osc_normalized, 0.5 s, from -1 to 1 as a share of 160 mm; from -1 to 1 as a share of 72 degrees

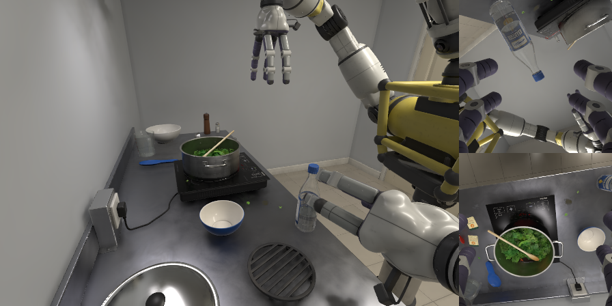R 649 -187 482, 0 0 -100, -16 99 0, 202, tips 29 -117 235, 29 116 235, -29 116 235, -29 -116 235. L 540 306 222, 14 -95 -29, 86 -2 50, 115, tips 29 70 234, 29 -70 235, -29 -70 235, -29 70 235. Camera 803 741 526, 0 -93 -37, -100 0 -1

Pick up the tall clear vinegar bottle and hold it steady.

[0.000, 0.000, 0.000, 0.000, 0.000, 0.000, -1.00, 0.000, 0.000, 0.000, 0.000, 0.000, 0.000, 0.000, 0.000, 0.000, 0.000, 0.000, 0.000, -0.093, -0.196, -0.262, -0.136, 0.219, 0.115, -0.14, 0.000, 0.000, 0.000, 0.000, 0.000, 0.000, 0.000, 0.000, 0.000, 0.000, 0.000, 0.000]
